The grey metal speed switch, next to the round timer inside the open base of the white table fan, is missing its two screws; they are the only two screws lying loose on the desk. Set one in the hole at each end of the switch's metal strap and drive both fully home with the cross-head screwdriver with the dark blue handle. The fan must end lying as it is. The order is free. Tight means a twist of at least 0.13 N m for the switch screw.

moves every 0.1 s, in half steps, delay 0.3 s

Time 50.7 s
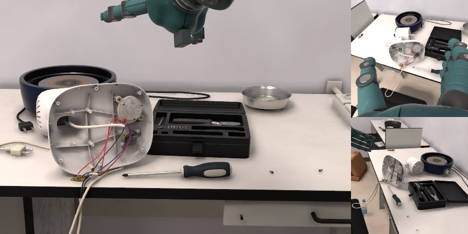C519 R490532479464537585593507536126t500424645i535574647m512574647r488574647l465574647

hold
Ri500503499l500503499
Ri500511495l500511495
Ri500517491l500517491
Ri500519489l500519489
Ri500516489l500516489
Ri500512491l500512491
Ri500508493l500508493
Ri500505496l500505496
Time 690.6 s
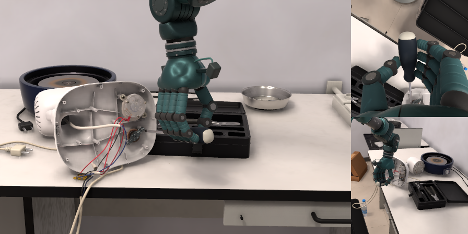C519 R508591504520597486420508441024t500476645i535518646m512519646r488518646l465516647

R495504496523490471500
R495504496523490471500
R495504496521490469500
R497504497521492470500
R497504497514494481500
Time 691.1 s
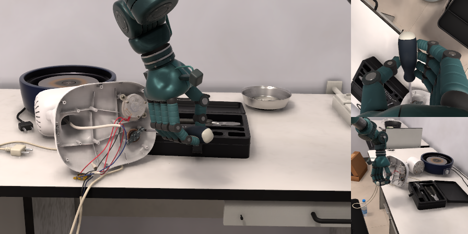C519 R507591503544590506430538440024t500476645i535518646m512519646r488518646l465516647

hold
R500502500
R500502500501500498500
hold
hold
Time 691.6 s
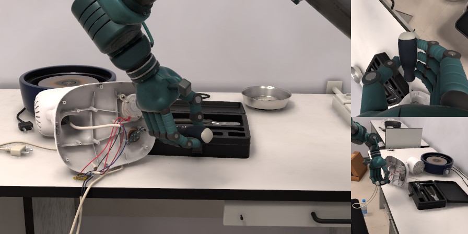C519 R507591503555582516439553441024t500476645i535518646m512519646r488518646l465516647

hold
hold
R499498502
hold
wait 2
R498500501
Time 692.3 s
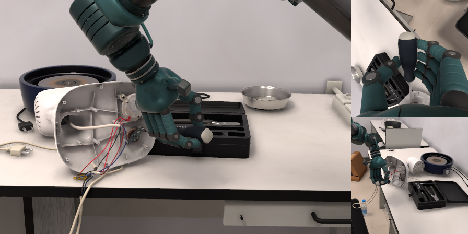C519 R507591503556581516439553441024t500476645i535518646m512519646r488518646l465516647

R497498503
R499498504
R499500504
hold
R499500502
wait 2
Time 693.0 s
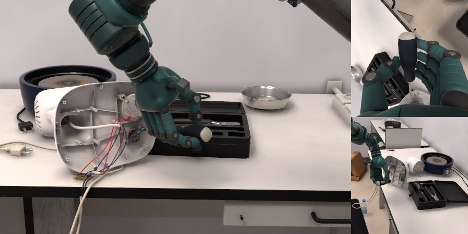C519 R506591504556581516439553441024t500476645i535518646m512519646r488518646l465516647

hold
R499500502
Ri500489496l500489495
hold
R498500501
R499500502499502504500
R499500502495502509500
R501498504492504512500
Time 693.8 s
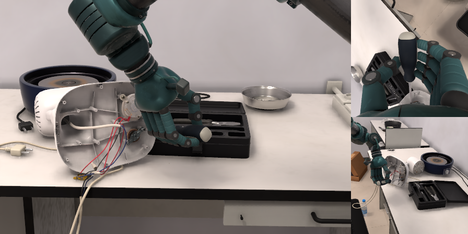C519 R506591504556581516439553441024t500476645i535518646m512519646r488518646l465516646

R499498502490504514500
R501498504489504516500
R501496504489504516500
R501496504489506518500
R501498504486506521500
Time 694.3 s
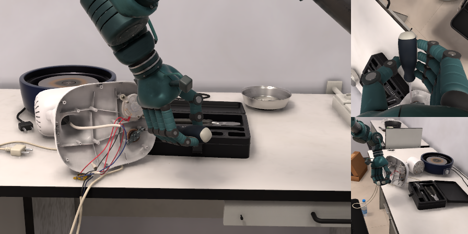C519 R506592504549586509433545440024t500476645i535518646m512519646r488518646l465516646

R501498504485506523500
R501498504486506521500
R501496504486506521500
R503498505485506523500
R503498505485506523500
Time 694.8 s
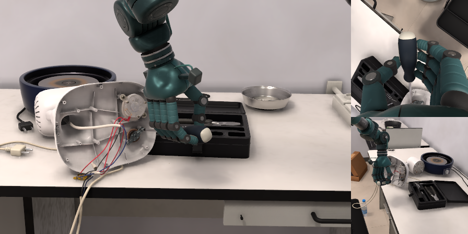C519 R506591505535594498425527440024t500476645i535518646m512519646r488518646l465516646

R503500505483506522500
R501498504483506522500
R503498505485506523500
R503498505486506521500
R503500505486506521500
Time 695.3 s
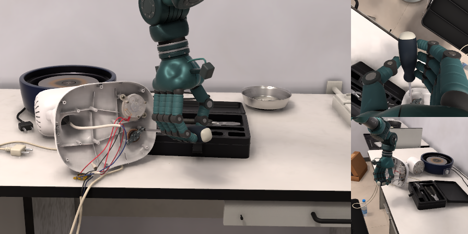C519 R507591505516597482419503442024t500476645i535519646m512519646r488518646l465516646

R503500505485506523500
R503500503485506523500
R501500504486506521500
R501500504484506520500
R503500503483506522500
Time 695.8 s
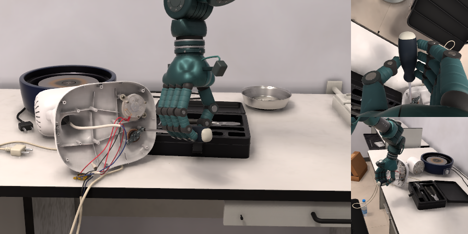C519 R508591505498596470417482447024t500476645i535519646m512519646r488518646l465516646

R503502503485508523500
R503502503485508523500
R503502505486506521500
R503502505486506521500
R501500502486506521500
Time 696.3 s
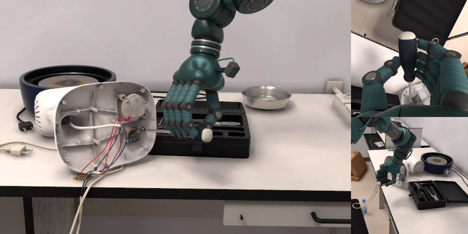C519 R508591506481590460419463455024t500476645i535518646m512519646r488518646l465516646

R503502503483506522500l500490496
R503502503483506522500
R503502503486506521500
R501502502486506521500
R501504502484506520500
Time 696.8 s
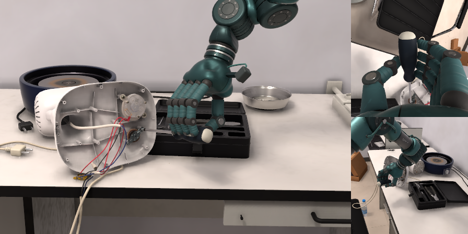C519 R509592506464579451425444464024t500476645i535518646m512519646r488518646l465516646

R501504502486506521500
R503502503486506521500
R501502502486506521500
R501504502483506522500
R501504502483508522500
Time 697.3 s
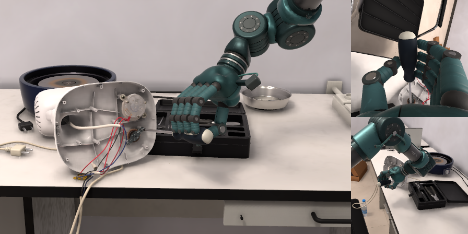C519 R509592506449565444435428476024t500476645i535519646m512519646r488518646l465516646

R501504502486508521500
R501504502486506519500
hold
R499500502496502505500
hold
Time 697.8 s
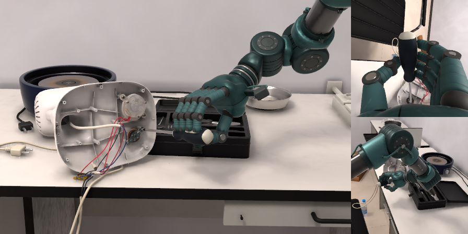C519 R509593506435547440448415489024t500476645i535519646m512519646r488518646l465516646

R499500502499500502500
hold
hold
hold
R499500498
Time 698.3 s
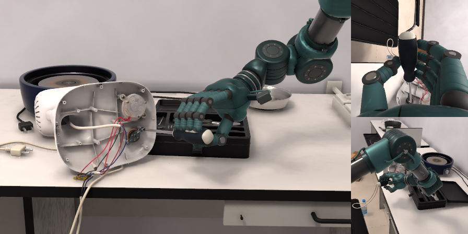C519 R510593506433543439451413492024t500476645i535519646m512519646r488518646l465516646

R501500496
R501498496
R501498496502500499500
R499498498509498490500
R497496497516494480500
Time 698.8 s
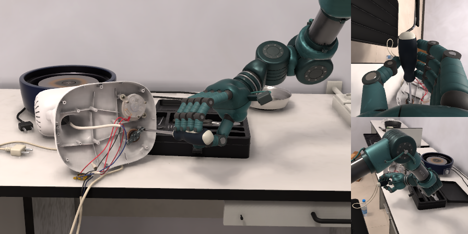C519 R510593506433543439452413492024t500476645i535518646m512519646r488518646l465516646

R497494497518492472500
R496494499521492470500
R496494499521492470500
R496494499521490470500t500528488l500490497
R496494499521490470500
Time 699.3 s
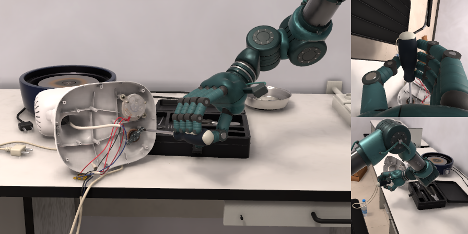C519 R509592505447564444436426477024t500476645i535518646m512519646r488518646l465516646

R494494498523492471500
R494494498523492471500
R497496497520492472500
R495496496521492470500
R495496496523492471500
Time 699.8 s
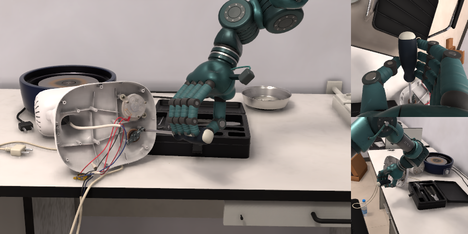C519 R509591505468582453423448462024t500476645i535518646m512519646r488518646l465516646

R495496496523490471500
R494498498521490470500
R493498496521492470500
R493498496523492471500
R495498496523490471500
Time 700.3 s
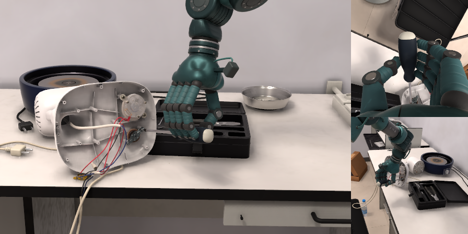C519 R508591505494594467417477449024t500476645i535518646m512519646r488518646l465516646

R495500496523490471500
R495500496523492471500
R493500496523492471500
R493502496521490470500
R493502496521490470500
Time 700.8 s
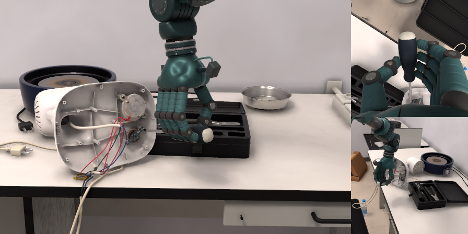C519 R507591504523597488420511441024t500476645i535518646m512519646r488518646l465516646

R493504496523492469500
R495504496523492471500
R495504495521490470500
R497504497520490472500
R497504497514494481500
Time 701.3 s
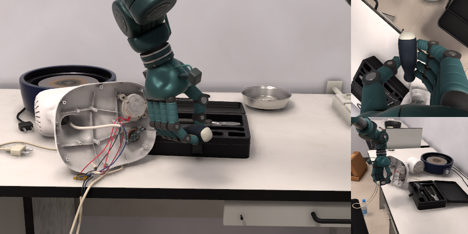C519 R507591504546588507431541440024t500476645i535518646m512519646r488518646l465516646

hold
hold
R500502500501500498500
hold
hold
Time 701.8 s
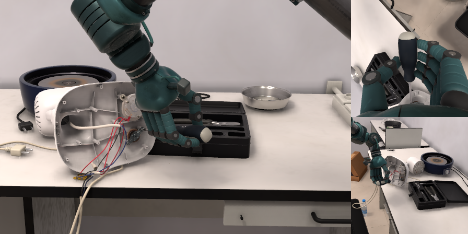C519 R506591503555582515438553441024t500476645i535518646m512519646r488518646l465516646

R499500502
R499500504
hold
R499500502
R499500502
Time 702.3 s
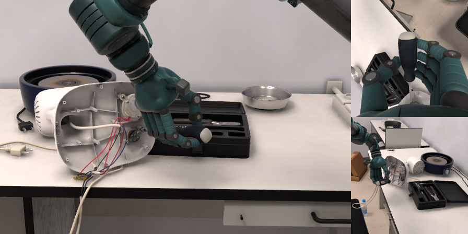C519 R506591504556582515439553442024t500476645i535518646m512519646r488518646l465516646

hold
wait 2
R499498502
hold
R498500501
R498500501
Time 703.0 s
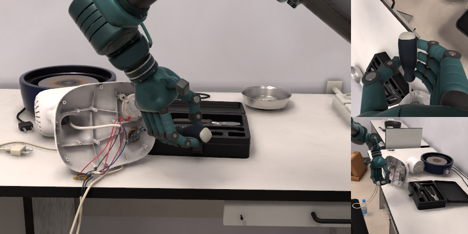C519 R506591504556582515439553442024t500476645i535518646m512519646r488518646l465516646

R499500502499500504500
R501500502495502509500
R501498504492504512500
R499498504490504514500
R501498504490504514500
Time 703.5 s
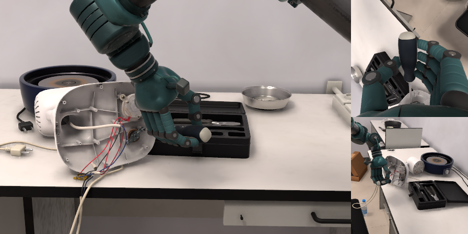C519 R506592504554583514437551441024t500477645i535518646m512519646r488518646l465516646

R501498504489504516500
R501498504487504517500
R501498504486506521500
R501498504486506521500
R501498504485506523500
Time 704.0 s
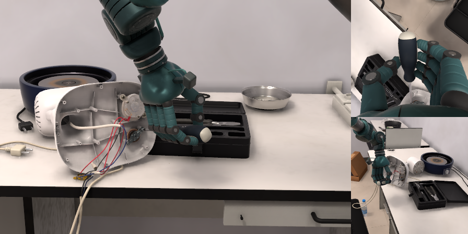C519 R506591505542591503429535439024t500477645i535519646m512519646r488518646l465516646

R501498504485506523500
R503498505483506522500
R503498505484506520500
R503498505486506521500
R503500505486506521500
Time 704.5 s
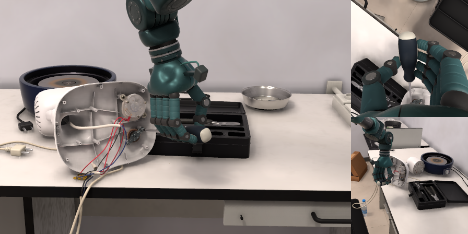C519 R507591505527596491421516440024t500477645i535519646m512519646r488518646l465516646

R503500505485506523500
R503500505483506522500
R503498505483506522500
R503500505486506521500
R503500505486506521500
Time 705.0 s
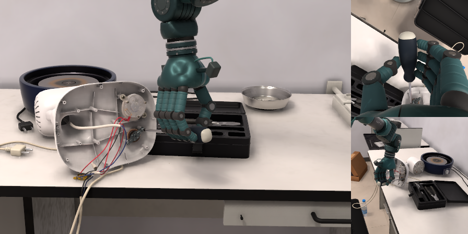C519 R507591505509597478418495444024t500477645i535519646m512519646r488518646l465516646

R501500504484506520500
R503500505483508522500
R503502503485508523500
R503502503485506523500
R501502504484506520500
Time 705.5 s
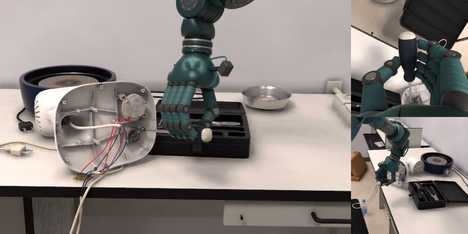C519 R508591506491593465417473450024t500477645i535519646m512519646r488518646l465516646

R503502505484506520500
R503502505486506521500
R501502502485506523500
R501502502483506522500
R503502505484506520500
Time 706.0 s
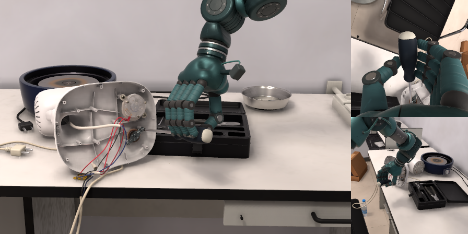C519 R508591506473585455422453459024t500477645i535519646m512519646r488518646l465516646

R503504503486506521500
R501504502486506521500
R501504502483506522500
R501502502483506522500i500490497
R503502503484508520500
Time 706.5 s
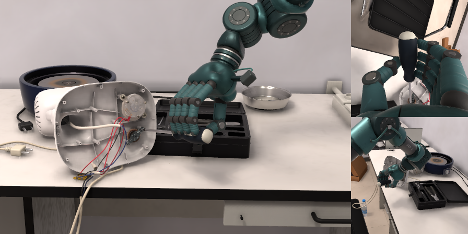C519 R509592506456573447430436470024t500477645i535519646m512519646r488518646l465516646

R501504502486506521500
R501504502486506521500
R501504502486506521500
R501504502484506520500
R499504502484506520500
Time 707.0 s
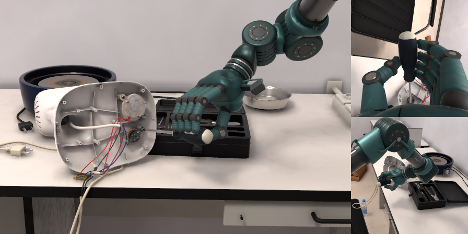C519 R509592506442556442441421482024t500477645i535519646m512519646r488518646l465516646

R499502502490504514500
hold
hold
R500500500
R501500496
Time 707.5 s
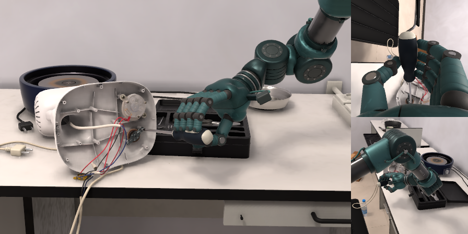C519 R509593506433543439451413492024t500477645i535519646m512519646r488518646l465516646

hold
R501498496501500498500
R501496498509496490500
R499496498516494480500
R497494497520492472500
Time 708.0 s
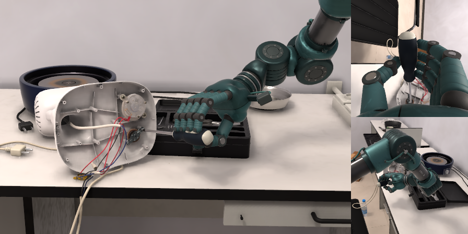C519 R510593506434544440450414491024t500476645i535519646m512519646r488518646l465516646

R496494499521492470500
R496494499521492470500
R496494499521492470500
R496494499520492472500
R496496499522490473500
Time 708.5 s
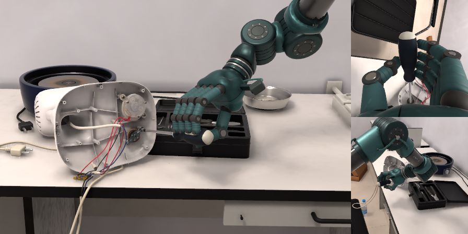C519 R509592505449566444434429475024t500476645i535519646m512519646r488518646l465516646

R497496497523490471500
R495496496521492470500
R494496498521492470500
R494496498523492471500
R495496496523492471500
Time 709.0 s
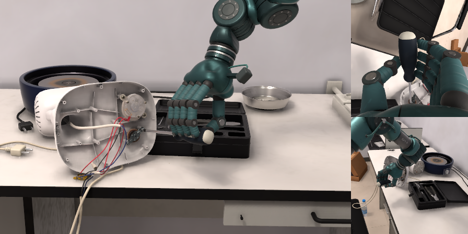C519 R509592505473585455422453459024t500476645i535519646m512519646r488518646l465516646

R495496496521492470500
R493498496521490470500
R493498496523490471500
R495498496522492473500
R495498496523492471500
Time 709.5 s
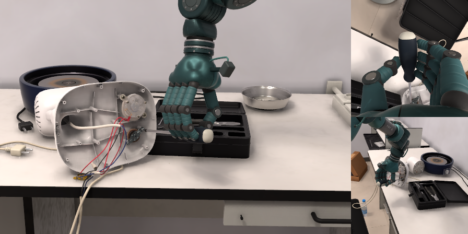C519 R508591505499596471417483447024t500477645i535519646m512519646r488518646l465516646

R494500498521492470500
R493502496523490471500
R493502496523490471500
R493502496523490471500
R495504496521492469500
